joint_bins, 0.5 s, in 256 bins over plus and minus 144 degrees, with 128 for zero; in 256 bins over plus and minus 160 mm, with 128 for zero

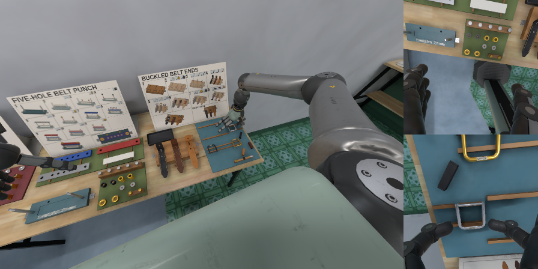R joints 80 52 -104 74 -67 0 28, 559 -418 41, 0 1 -100, 8 100 1, 49, tips 0 -35 130, 23 102 130, 0 32 131, -23 100 132. L joints 153 61 -136 128 -83 28 -123, 400 338 347, 0 0 -100, 0 -100 0, 126, tips 0 76 145, 23 -74 147, 0 -74 147, -23 -74 147. Torso joints 791. Base. Head -22 54. Camera 123 -28 708, 54 -22 -81, -37 -93 0

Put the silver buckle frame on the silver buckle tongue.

128 128 128 128 128 128 128 100 128 128 128 128 129 127 128 128 128 128 128 128 128 128 128 128 128 128 128 255 128 128 128 128 128 128 128 128 128 128 128 128 128 128 128 128 128 128
